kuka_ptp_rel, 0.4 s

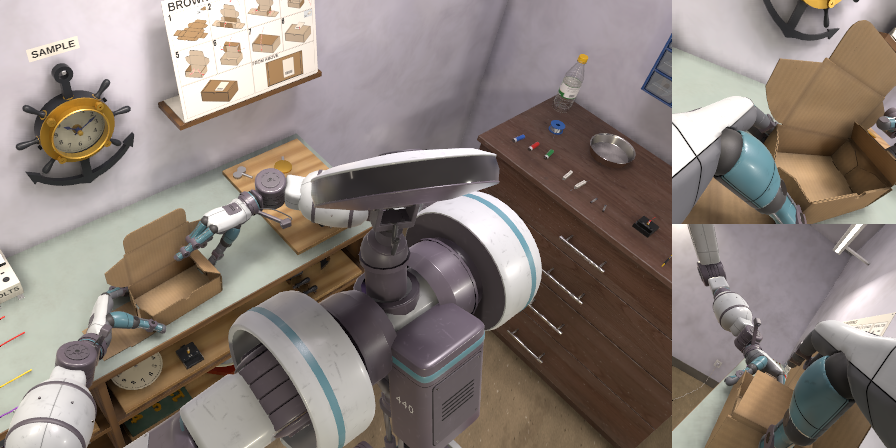R joints 55 38 -55 93 130 -49 -83, 609 32 109, -3 69 -73, -2 73 69, 68, tips 21 0 154, 21 123 155, 8 54 93. L joints 36 60 -50 101 132 -15 -11, 606 188 29, -3 -89 -46, -100 3 0, 119, tips 21 16 150, 30 -132 153, 6 -122 154. Torso joints 516. Base. Camera -291 508 1367, 47 -49 -74, -63 -77 11

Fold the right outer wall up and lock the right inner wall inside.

R: PTP_REL {A1 0.06, A2 -0.17, A3 -0.08, A4 -0.15, A5 -0.10, A6 0.05, A7 0.07}
R: GRIP(56.2)
R: SET_thumb({thumb_x 0.4, thumb_y -5.1, thumb_z -0.3})
L: PTP_REL {A1 -0.21, A2 -0.08, A3 0.21, A4 -0.12, A5 0.12, A6 -0.15, A7 -0.19}
L: GRIP(107.6)
